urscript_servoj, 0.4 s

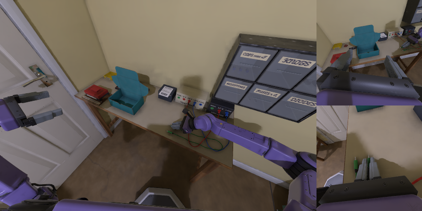R joints 63 56 97 110 78 41 -34, 509 -72 802, 28 69 -67, 93 -37 0, 10. L joints 5 35 -120 127 52 122 -80, 389 432 1097, 81 -49 -32, -58 -77 -28, 94. Torso joints 670. Base. Camera 130 5 1387, 69 4 -73, 6 -100 0
servoj([1.1081, 0.9709, 1.6893, 1.9177, 1.3574, 0.7069, -0.5891]) # right
rq_move(228) # right
servoj([0.0846, 0.6160, -2.0915, 2.2139, 0.9049, 2.1305, -1.4001]) # left
rq_move(0) # left
set_torso([0.670])
set_base([0.000, 0.000, 0.0000])

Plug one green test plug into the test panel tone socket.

servoj([1.1477, 0.9842, 1.7348, 1.9942, 1.0923, 0.7609, -0.2034]) # right
rq_move(255) # right
servoj([0.0820, 0.6127, -2.0913, 2.2140, 0.9044, 2.1292, -1.4031]) # left
set_torso([0.671])
